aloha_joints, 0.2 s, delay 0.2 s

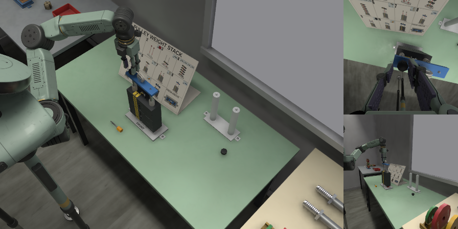R joints -64 118 65 105 55 104 -65, 628 12 355, 0 0 -100, 23 -97 0, 37. Torso joints 614. Base. Camera 82 -828 1418, 39 42 -82, 72 -69 -1
[-1.111, 2.059, 1.133, 1.829, 0.968, 1.816, -1.142, 0.31, 0.614, 0.000, 0.000, 0.000]

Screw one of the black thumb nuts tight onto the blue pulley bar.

[-1.112, 2.066, 1.142, 1.840, 0.963, 1.797, -2.087, 0.31, 0.614, 0.000, 0.000, 0.000]
